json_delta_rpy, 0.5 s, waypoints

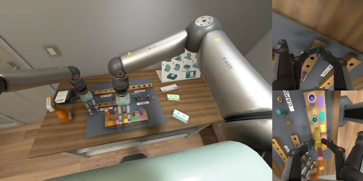R 434 6 176, -3 1 -100, -100 6 3, 16, tips 0 -17 146, 23 103 129, 0 17 148, -23 102 130. L 577 254 58, -5 -3 -100, 93 35 -6, 7, tips 0 14 144, 23 -88 140, 0 -10 146, -23 -78 145. Base. Camera 132 -12 713, 62 -11 -78, -17 -98 0

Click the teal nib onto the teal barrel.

{"right": {"position": {"x": 0.2, "y": 0.1, "z": 0.4}, "grip": 0.00, "thumb": {"thumb_x": 0.0, "thumb_y": 15.0, "thumb_z": -7.4}, "index": {"index_x": 0.0, "index_y": -7.8, "index_z": 6.7}, "middle": {"middle_x": 0.0, "middle_y": -23.8, "middle_z": -11.7}, "ring": {"ring_x": 0.0, "ring_y": -7.1, "ring_z": 6.1}}, "left": {"position": {"x": 0.0, "y": 0.1, "z": -0.2}, "grip": 0.00, "thumb": {"thumb_x": 0.0, "thumb_y": -13.7, "thumb_z": -6.0}, "index": {"index_x": 0.0, "index_y": -0.6, "index_z": -0.2}, "middle": {"middle_x": 0.0, "middle_y": 22.1, "middle_z": -11.3}, "ring": {"ring_x": 0.0, "ring_y": -0.1, "ring_z": -0.1}}, "base": {"forward": -0.2, "left": 0.2, "turn_left": 0.0}}
